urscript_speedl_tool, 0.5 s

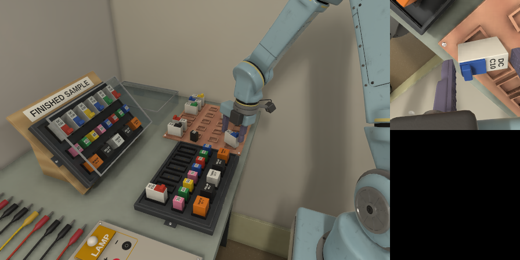R 137 448 613, -7 100 -5, -64 0 77, 56. Base. Camera 1351, 1 57 82, 100 -1 0

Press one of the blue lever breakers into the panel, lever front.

speedl(in_tool([0.001, 0.001, 0.000, 0.00, -0.14, 0.01]), a=5)
rq_move(58)
set_base([0.000, 0.000, 0.000])
